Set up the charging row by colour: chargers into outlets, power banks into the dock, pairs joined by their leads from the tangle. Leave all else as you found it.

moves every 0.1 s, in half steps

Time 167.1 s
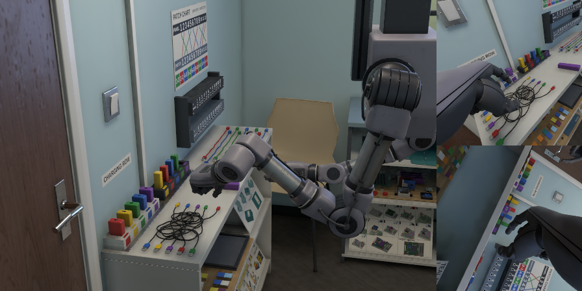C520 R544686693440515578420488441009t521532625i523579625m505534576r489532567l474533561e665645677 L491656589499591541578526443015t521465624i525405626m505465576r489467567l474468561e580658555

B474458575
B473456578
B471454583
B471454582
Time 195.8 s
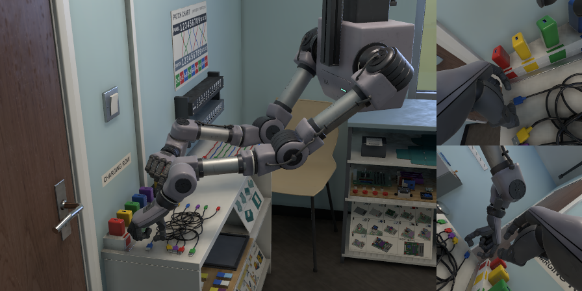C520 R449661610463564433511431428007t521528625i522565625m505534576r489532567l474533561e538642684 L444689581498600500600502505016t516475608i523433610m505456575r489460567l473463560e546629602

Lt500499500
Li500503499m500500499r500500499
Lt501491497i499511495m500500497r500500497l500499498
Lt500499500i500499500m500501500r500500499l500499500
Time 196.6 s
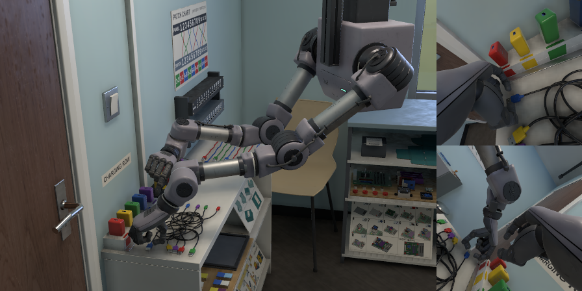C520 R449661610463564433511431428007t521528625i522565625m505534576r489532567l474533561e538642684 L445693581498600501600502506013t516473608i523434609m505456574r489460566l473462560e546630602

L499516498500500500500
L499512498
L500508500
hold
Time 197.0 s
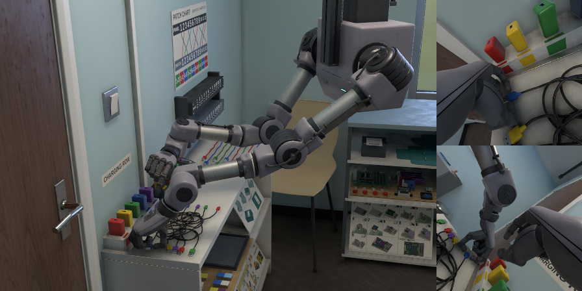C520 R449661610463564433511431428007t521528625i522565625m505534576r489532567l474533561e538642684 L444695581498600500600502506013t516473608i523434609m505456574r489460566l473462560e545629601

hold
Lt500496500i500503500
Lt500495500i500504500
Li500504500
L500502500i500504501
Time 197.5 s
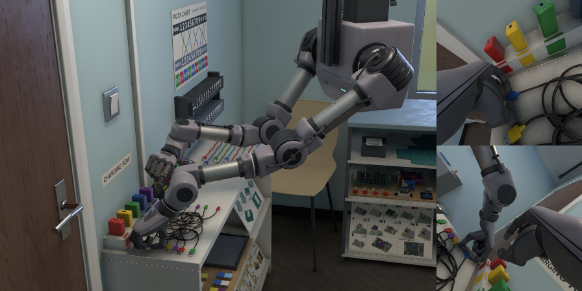C520 R449661610463564433511431428007t521528625i522565625m505534576r489532567l474533561e538642684 L444695581498600501600502506007t516469608i522438609m505456574r489460566l473462560e545629601

Li500504501
Lt500498501i500505500
Lt500502500i500501499
Lt500499499i500502498m500500499r500500499l500500499
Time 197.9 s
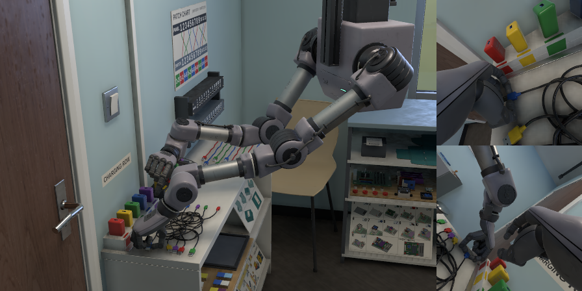C520 R449661610463564433511431428007t521528625i522565625m505534576r489532567l474533561e538642684 L444695581498600501600502506005t516469608i522441610m505456574r489460566l473462560e545629601

Lt501497499i500503498m500500497r500500497l500500497
hold
Li499504499m500500497r500500497l500500498
Lm500500497r500500497l500500498
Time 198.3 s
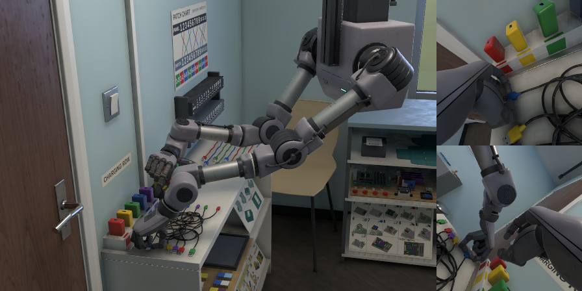C520 R449661610463564433511431428007t521528625i522565625m505534576r489532567l474533561e538642684 L444695581498600501600502506004t516468608i522442609m505456571r489460563l473462557e545629601

Lm500500497r500500497l500500498
Lt500496499m500500497r500500497l500500498
hold
L500496500t500494498i499506497m500500497r500499498l500499498
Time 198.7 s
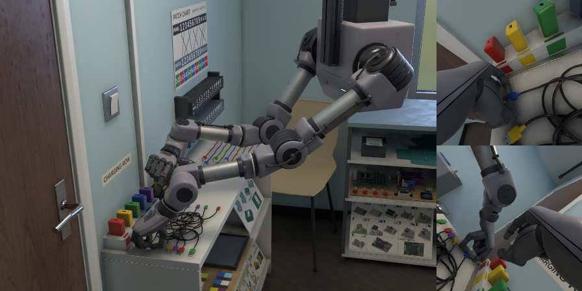C520 R449661610463564433511431428007t521528625i522565625m505534576r489532567l474533561e538642684 L444695581498600501600502506004t515468608i522442609m505456567r489460559l473462554e545629601

L500486500m500500497r500499498l500499498
L499476503t501493498m500500497r500499498l500499498
L499468506504498500500m500499497r500499498l500499498
L499468510510492501500
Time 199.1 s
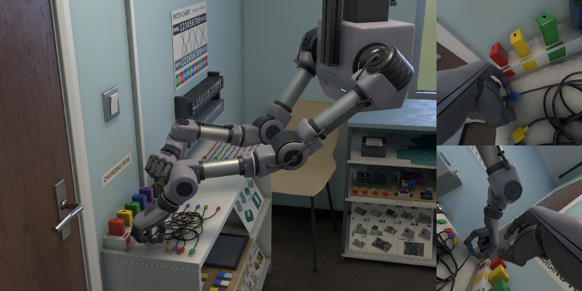C520 R449661610463564433511431428007t521528625i522565625m505534576r489532567l474533561e538642684 L444690582498600503600502507004t515467608i522442610m505455563r488458557l472460552e546630602

L500472514518486503500i499507497r500499499l500499499
L501480521524482504500r500499499
L500482523529480505500
L500482523531480504500
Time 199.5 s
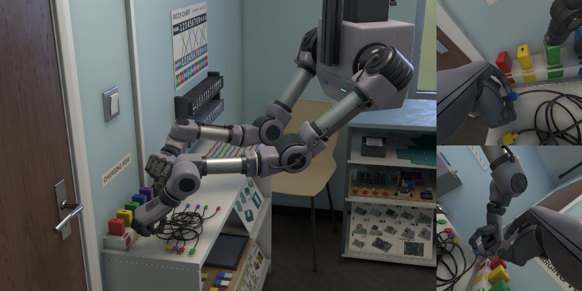C520 R449661610463564433511431428007t521528625i522565625m505534576r489532567l474533561e538642684 L444686587493598520598503521004t515467608i522442610m505455563r488457556l472460551e549633603

L502480522530480502500
L502480522530480502500
L500480523531482504500
L502482522531482504500
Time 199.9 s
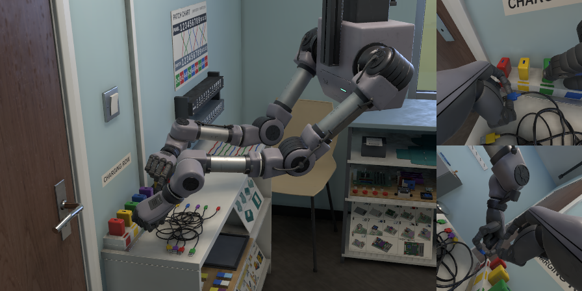C520 R449661610463564433511431428007t521528625i522565625m505534576r489532567l474533561e538642684 L444682592487592537594499533004t515467608i522442610m505455563r488457556l472460551e551636604

L502480522530482502500
L503478524532482501500
L505476523532482501500
L504478518529484501500
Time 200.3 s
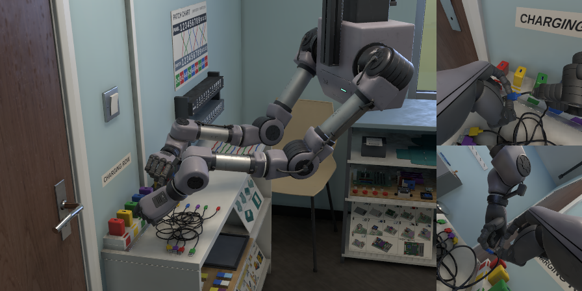C520 R449661610463564433511431428007t521528625i522565625m505534576r489532567l474533561e538642684 L445676598479580556588491546004t515467608i522442610m505455563r488457556l472460551e554639606

L505482516526488500500
L502486511519492500500
hold
L500498500
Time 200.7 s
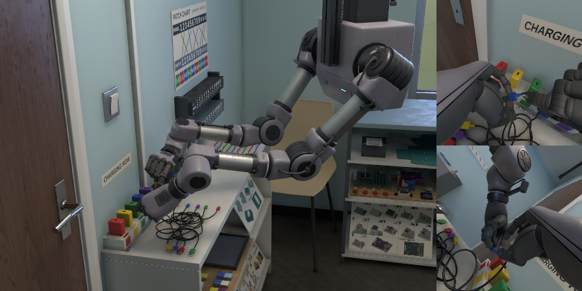C520 R449661610463564433511431428007t521528625i522565625m505534576r489532567l474533561e538642684 L445673600476573564586486549004t515467608i522442610m505455563r488457556l472460551e556640606

hold
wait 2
R491516486491498501500
R484532475485498502500
R482534471488500500500
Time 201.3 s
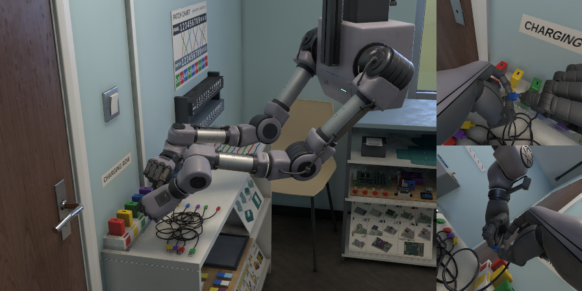C520 R448663608463561430511428431007t521528625i522565625m505534576r489532567l474533561e534640685 L445674600476573564586486549004t515467608i522442610m505455563r488457556l472460551e556640606

R485526472496500500500
R488518477
R491512482
hold
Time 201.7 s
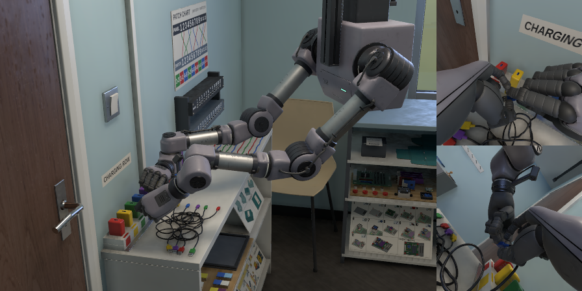C520 R445668602463559428512426434007t521528625i522565625m505534576r489532567l474533561e528633683 L445673600476573563586486549004t515467608i522442610m505455563r488457556l472460551e556640606

hold
R500502500
hold
hold
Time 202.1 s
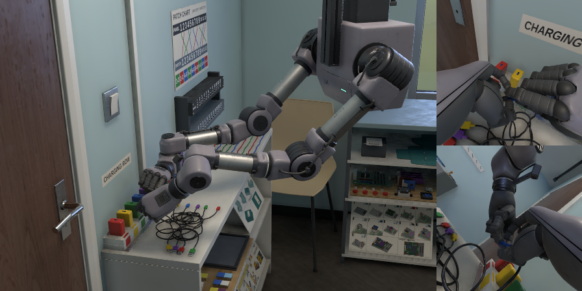C520 R444669602463559428512426434007t521528625i522565625m505534576r489532567l474533561e527633683 L445674600476573564586486549004t515467608i522442610m505455563r488457556l472460551e556640606

hold
Rt500508500i499491500
Rt501515499i498477490
Ri498479491
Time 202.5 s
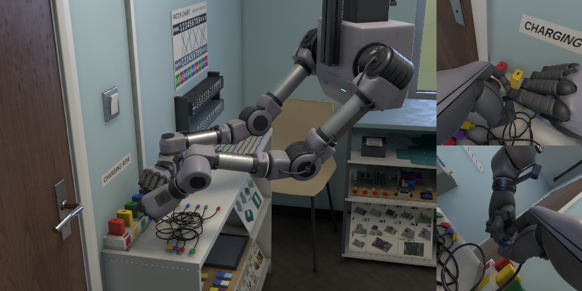C520 R444669602463559428512426434000t521534625i521555624m505534576r489532567l474533561e527633683 L445673600476573564586486549004t515467608i522442610m505455563r488457556l472460551e556640606

Rt501510498i499486492
Rt501518495i499481488 Lt503493497
Rt501525492i498479487
Rt502531488
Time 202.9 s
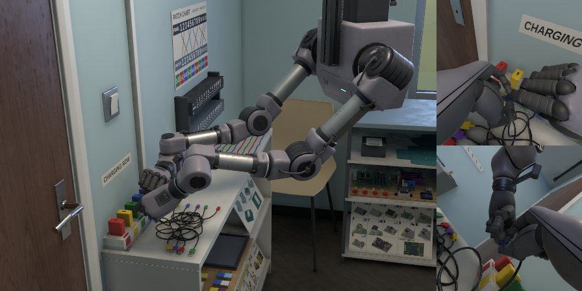C520 R444669602463559428512426434000t521534626i521551621m505534576r489532567l474533561e527633683 L445673600476573564586486549004t515467608i522442610m505455563r488457556l472460551e556640606

Rt503537483 L500500500
Rt504541478
Rt504542476
hold
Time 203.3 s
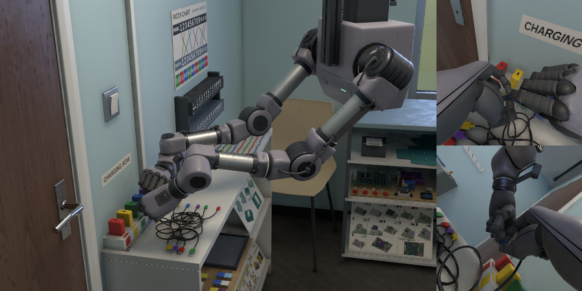C520 R444669602463559428512426434000t520538625i521554622m505534576r489532567l474533561e527633683 L445673600476573563586486549004t516467608i522442610m505455563r488457556l472460551e556640606

hold
hold
hold
R502498499
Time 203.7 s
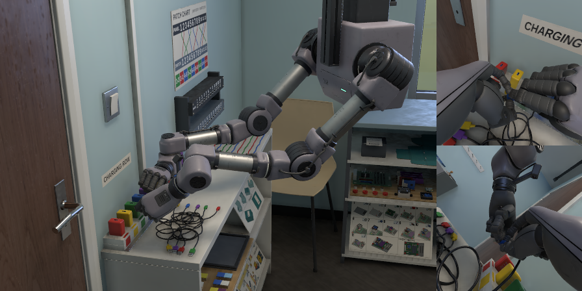C520 R444669602463559428512426434000t519539625i521555622m505534576r489532567l474533561e527633683 L445673600476573564586486549004t516467608i522442610m505455563r488457556l472460551e556640606

R503498498
hold
hold
hold
Lt501495499i500505498
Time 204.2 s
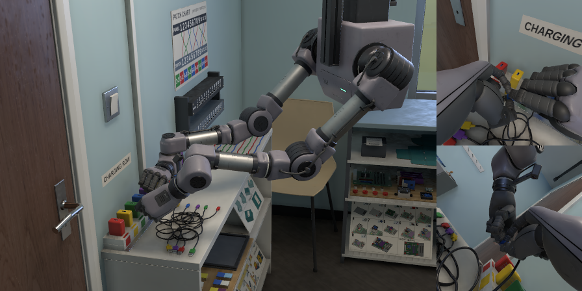C520 R445668602463559428512426434000t519539625i521555622m505534576r489532567l474533561e528633683 L445673600476573564586486549004t516467608i522443609m505455563r488457556l472460551e556640606

Lt500498499i500502499
Lt500501500i500499500
hold
Lt501501500i500499500
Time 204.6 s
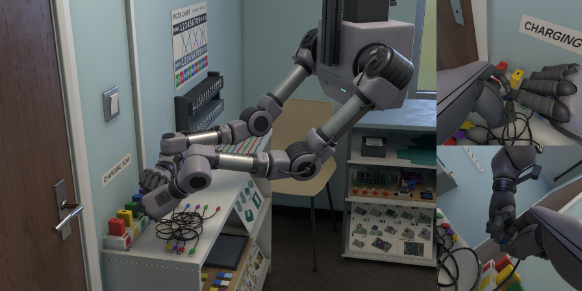C520 R445668602463559428512426434000t519539625i521555622m505534576r489532567l474533561e528633683 L445674600476573564586486549006t515469608i522441610m505455563r488457556l472460551e556640606

Li500499500
Lt500503500i500497500
Lt500506500i501492500m500501503r500501503l500501502
Lt500505500i501494500m500501506r500501505l500501504
Lt500502500r500501505l500501504
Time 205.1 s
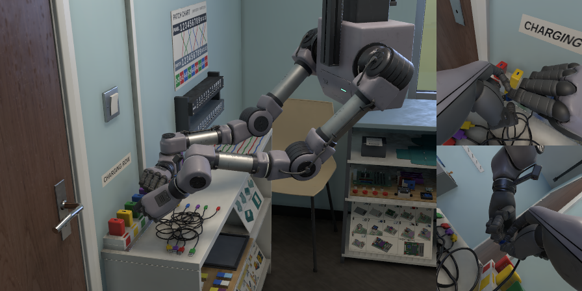C520 R445668602463559428512426434000t519540624i521555622m505534576r489532567l474533561e528633683 L445674600476573564586486549014t516474608i523435610m505456566r488458558l472461553e556640606

Lt500499500m500500506r500501506l500501505
Lm500500506r500501505l500501504
Lr500501504l500501503
L502500496l500501502
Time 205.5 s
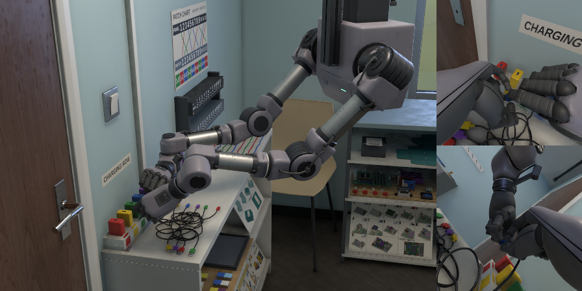C520 R445668602463559428512426434000t519540624i521555622m505534576r489532567l474533561e528633683 L445673600476573564586486549013t516473608i523434610m505456573r489459564l473462558e556640606

L505500490
L510502482
L515500474
L523496462
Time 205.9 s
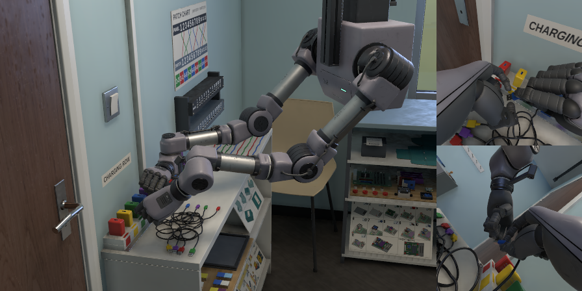C520 R445668602463559428512426434000t519540624i521555622m505534576r489532567l474533561e528633683 L447674596476573563586486549013t516473608i523434610m505456574r489460566l473463559e557641604

L525490454
L516492466
L506496487
R498500501
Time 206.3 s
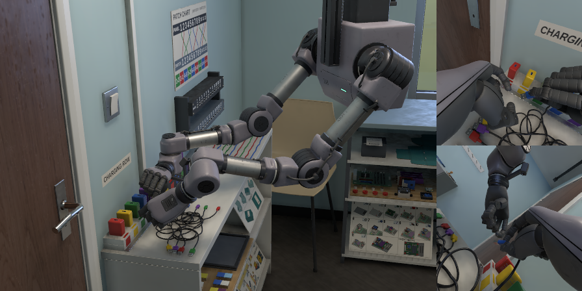C520 R445668602463559428512426434000t519540624i521555622m505534576r489532567l474533561e528633683 L451672590476573563586486549013t516473608i523434610m505456574r489460566l473463559e560643600

hold
hold
hold
hold
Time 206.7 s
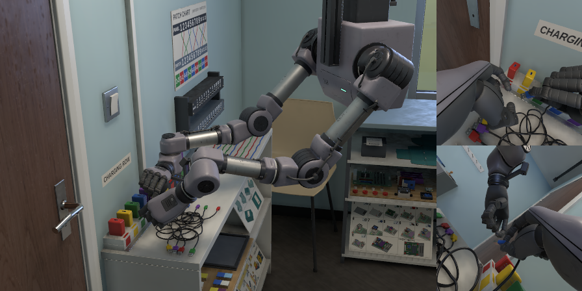C520 R445668602463559428512426434000t519540624i521555622m505534576r489532567l474533561e528633683 L451672590476573564586486549013t516473608i523434610m505456574r489460566l473463559e560643600

R503500508509498504500 L513510513502508496500
R508500516519494507500 L527520528502518492500
R512498526529494508500 L540528537503526489500
R508496535534496509500 L545530545505532485500
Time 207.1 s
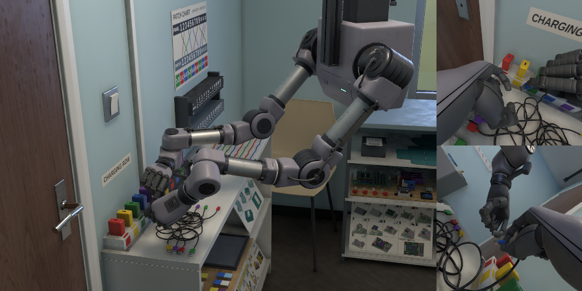C520 R446669605463565434517435426000t519540624i521555622m505534576r489532567l474533561e531636682 L456676595487573567590481539013t516473608i523434610m505456574r489460566l473463559e561644600

R506496539535498511500 L548532546505532485500
R506498539535498511500 L547530544505532485500
R505496535530500507500 L542524540504528488500
R503496527524502504500 L533518529504522491500
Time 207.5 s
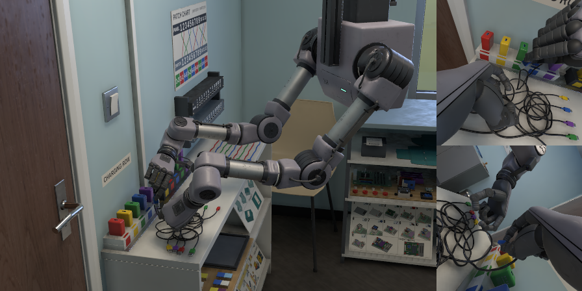C520 R447668614458577451522456413000t519540624i521555622m505534576r489532567l474533561e536639680 L466682604509571569594471518013t516473608i523434610m505456574r489460566l473463559e562645601

R499498517514500503500 L518510517502514496500
R500500507
hold
hold
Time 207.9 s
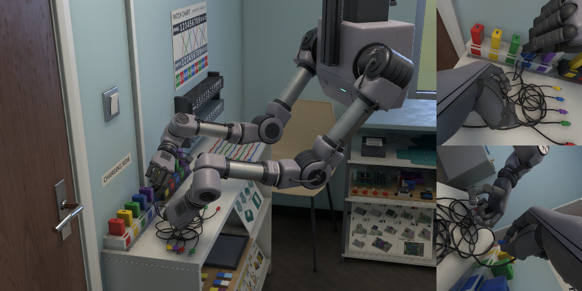C520 R447668616457579456522462410000t519540624i521555622m505534576r489532567l474533561e537640680 L469683606515570569594469511013t516473608i523434610m505456574r489460566l473463559e562645601

B500502499
L500500500 B500509494
B501519487
B502529479
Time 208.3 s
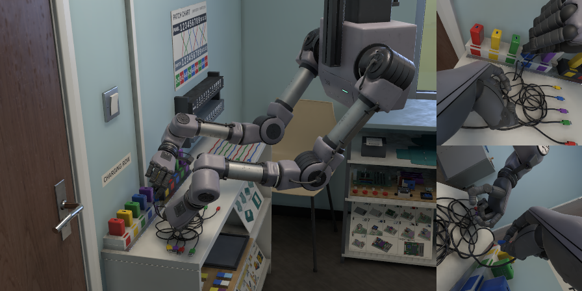C520 R447668616456579457520462410000t519540624i521555622m505534576r489532567l474533561e538640678 L469683605516570569595469509013t516473608i523434610m505456574r489460566l473463559e562645599

B503538472
B504546467
B504553463
B505558458
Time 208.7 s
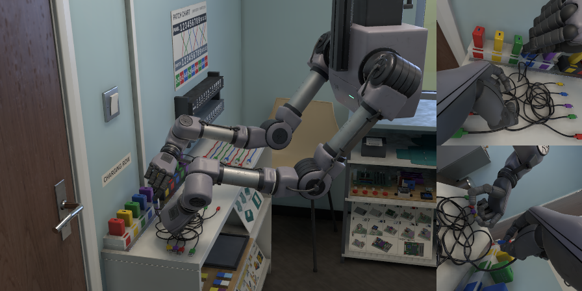C520 R447668612452579461511462408000t519540624i521555622m505534576r489532567l474533561e543640666 L467683600523570567595469499013t516473608i523434610m505456574r489460566l473463559e559645585

B506564453
B506567452
B506570450
B507570450
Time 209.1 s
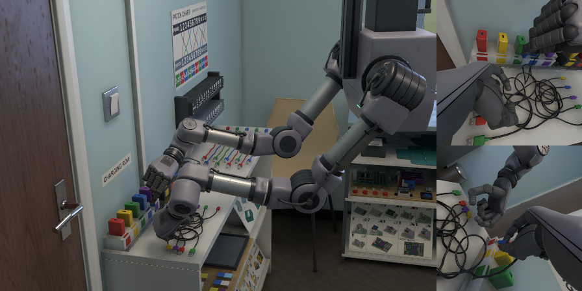C520 R445668607447579469498462408000t519540624i521555622m505534576r489532567l474533561e548640647 L464683592533571563594469486013t516473608i523434610m505456574r489460566l473463559e553645565

B507569450
B506566451
B506563454
B505559457
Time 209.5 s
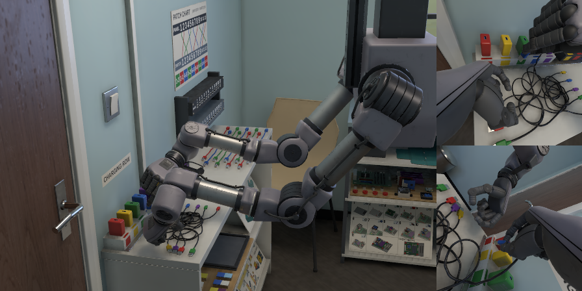C520 R444668603443579476486462409000t519540624i521555622m505534576r489532567l474533561e551640627 L460683586540570558591469474013t516473608i523434610m505456574r489460566l473463559e544645545

B504552463
B504546467
B503537473
B502527480
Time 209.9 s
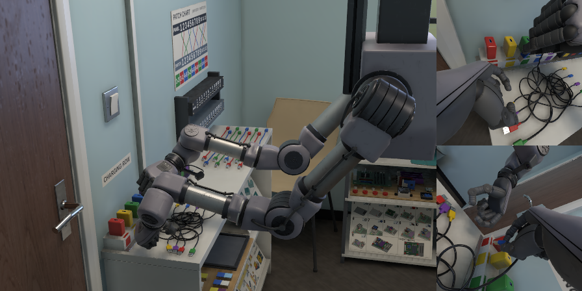C520 R441668599441579482476462411000t519540624i521555622m505534576r489532567l474533561e551640614 L456683580546571554588469464013t516473608i523434610m505456574r489460566l473463559e536645532

B501518487
B501509494
hold
hold
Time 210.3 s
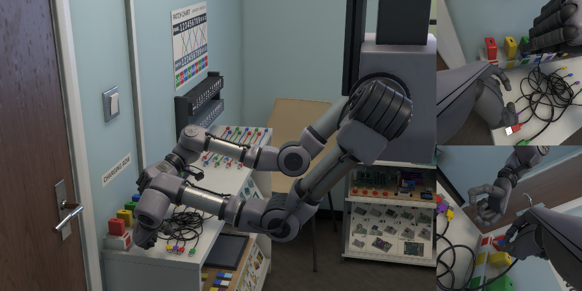C520 R441668599441579483475462411000t519540624i521555622m505534576r489532567l474533561e550640610 L455683580547570553588469463013t516473608i523434610m505456574r489460566l473463559e533645529

hold
hold
hold
hold
hold
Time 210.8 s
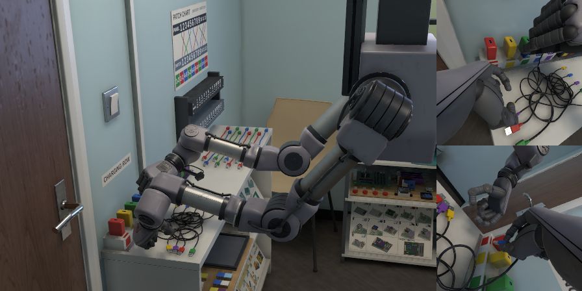C520 R441668600441579483475462411000t519540624i521555622m505534576r489532567l474533561e551640610 L455683580547570553588469463013t516473608i523434610m505456574r489460566l473463559e534645530

R492486514508502497500
R486470530516504495500 L501502502
R479454546522508493500
R477452557526510493500
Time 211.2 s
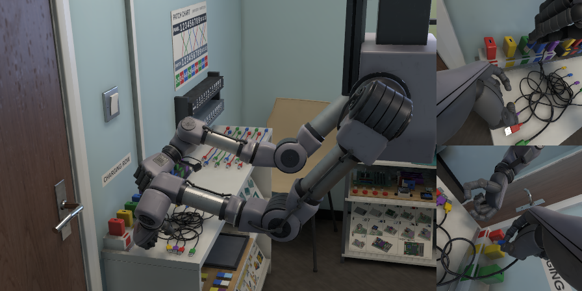C520 R439663606443582492471471409000t519540624i521555622m505534576r489532567l474533561e547636611 L455683580547570553588469463013t516473608i523434610m505456574r489460566l473463559e534645530

R477460564530514491500 L501500502
R476474572531516490500
R479494572531516493500
R482512568529516494500 L500502500499500498500
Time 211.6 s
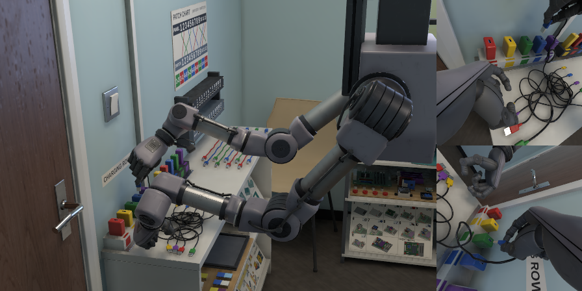C520 R434657621448584516460493408000t519540624i521556623m505534576r489532567l474533561e541630613 L455683581547570553588469463013t516473608i523434610m505456574r489460566l473463559e534645530

R490528544520510494500
R494536525512506497500
R499526510
hold
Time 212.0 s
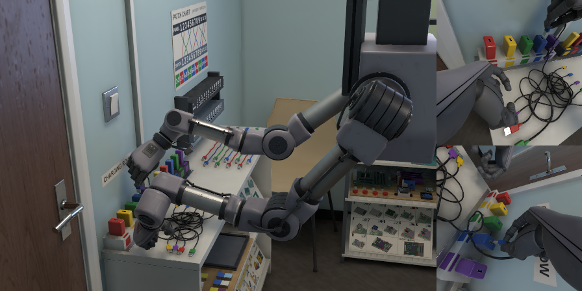C520 R432663628452583527456503410000t519540624i521556623m505534576r489532567l474533561e540628614 L455684581548570553587468463013t516473608i523434610m505456574r489460566l473463559e534645530

hold
hold
R499506498498506501500
R499512498497512502500
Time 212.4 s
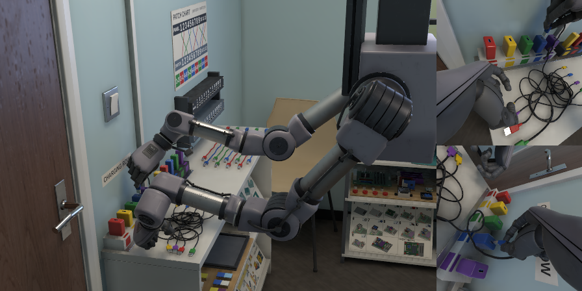C520 R432664628452583528454503411000t519540624i521556623m505534576r489532567l474533561e540629614 L455683581548570553587469463013t516473608i523434610m505456574r489460566l473463559e534645530

R501510497498510501500
hold
hold
hold
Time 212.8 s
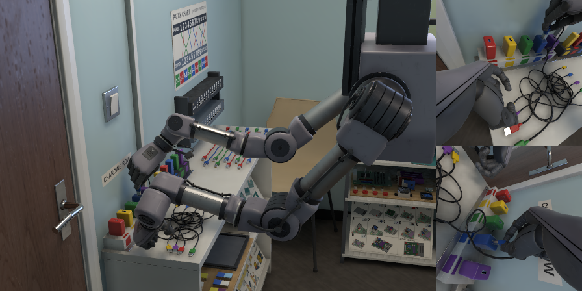C520 R432665628452583529450502413000t519540624i521556623m505534576r489532567l474533561e541630613 L455683581548570553587468463013t516473608i523434610m505456574r489460566l473463559e534645530

R500500500
hold
hold
R499502503
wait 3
R500498500499500498500
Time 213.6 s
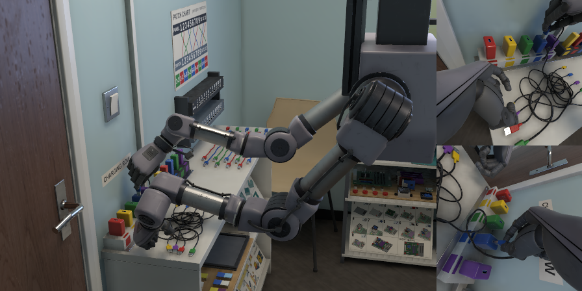C520 R432665628452583529450502413000t519540624i521556623m505534576r489532567l474533561e541630613 L455683581548570553587469463013t516473608i523434610m505456574r489460566l473463559e534645530

R500498500497498499500
hold
hold
hold
R499504498501500497500
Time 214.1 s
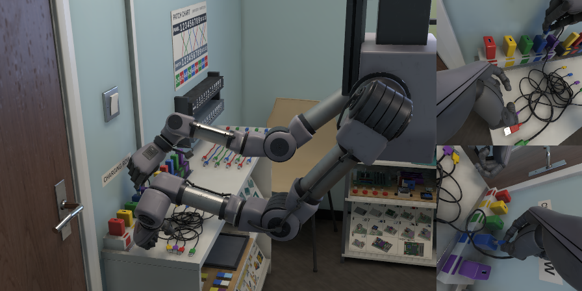C520 R432665628452583528451501413000t519540624i521556623m505534576r489532567l474533561e541629614 L455684581548570553587468463013t516473608i523434610m505456574r489460566l473463559e534645530

R499504498
R501504497
R502504499
R500506500
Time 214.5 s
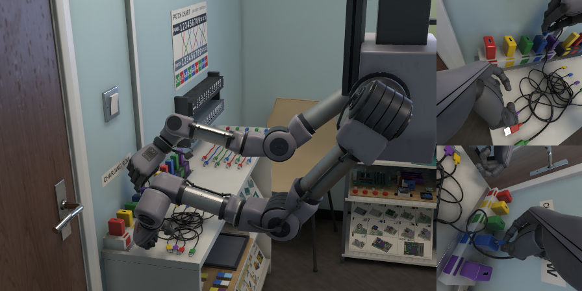C520 R432666628453584528451502413000t518540624i521555623m505534576r489532567l474533561e540629613 L455683581548570553587468463013t516473608i523434610m505456574r489460566l473463559e534645530

R500506500
R500506500
R503508501497500499500
hold
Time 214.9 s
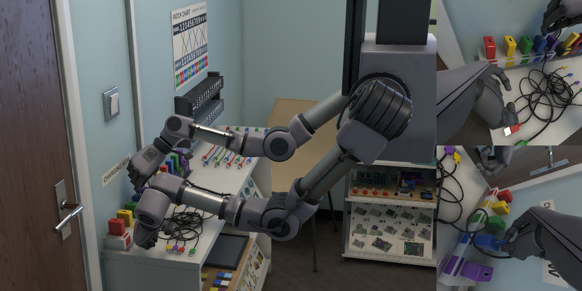C520 R432666628453584528451502413000t518540624i521555622m505534576r489532567l474533561e540629614 L455683581548570553587469463013t516473608i523434610m505456574r489460566l473463559e534645530

hold
hold
R503510501496500500500
R503516501492502503500
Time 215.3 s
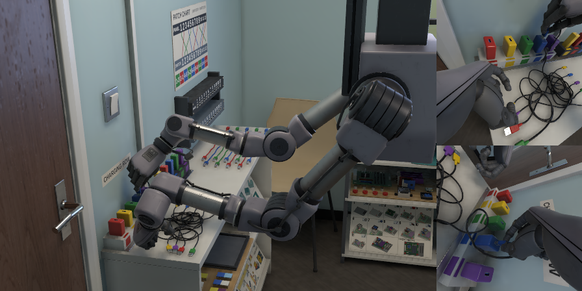C520 R432667628453584526451500413000t517540624i521556623m505534576r489532567l474533561e541629614 L455683581548570553587469463013t516473608i523434610m505456574r489460566l473463559e534645530

R504520502492502503500
R504520500494500501500
R504524500
R506528499
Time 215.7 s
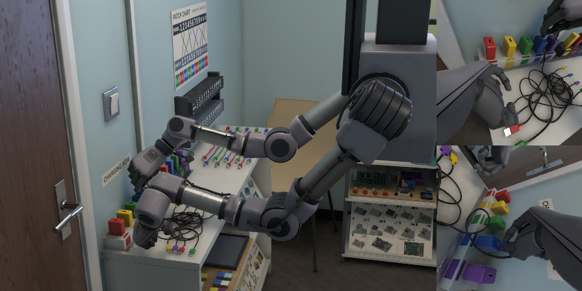C520 R432668628451584523451495413000t517541624i521556623m505534576r489532567l474533561e542630615 L455683581548570553587469463013t516473608i523434610m505456574r489460566l473463559e534645530

R506530499
R508532497
R505526497
R505526497
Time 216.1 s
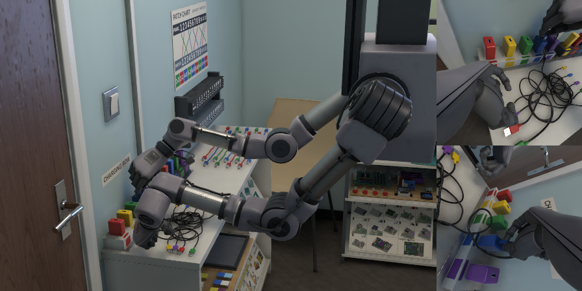C520 R432669628451584523450495413000t516541624i521556623m505534576r489532567l474533561e542631615 L455683581548570553587469463013t516473608i523434610m505456574r489460566l473463559e534645530

hold
hold
R503518498
R502512499
R501506497
